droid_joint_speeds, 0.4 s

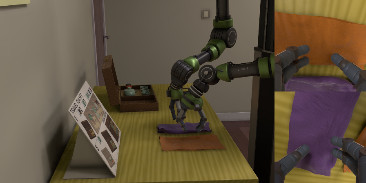R joints -28 -15 93 -29 -90 -63, 324 -132 59, 1 15 -99, -8 99 14, 37, tips 0 -28 145, 12 26 147, -12 27 147. L joints -42 -18 97 -24 -44 -141, 329 40 73, -1 0 -100, 97 -26 -1, 37, tips 0 28 145, 12 -27 146, -12 -26 147. Torso joints 829. Base. Camera 907 1259 619, -26 -92 -27, -96 28 -3

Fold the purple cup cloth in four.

[-0.29, -0.30, 0.24, -0.26, 0.81, -1.07, 0.70, 0.000, 0.000, 0.000, 0.000, 0.000, 0.000, 0.000, 0.000, 0.000, -0.01, 0.00, 0.00, -0.02, -0.01, 0.02, 0.71, 0.000, 0.000, 0.000, 0.000, 0.000, 0.000, 0.000, 0.000, 0.000, 0.000, 0.000, 0.000, 0.000]
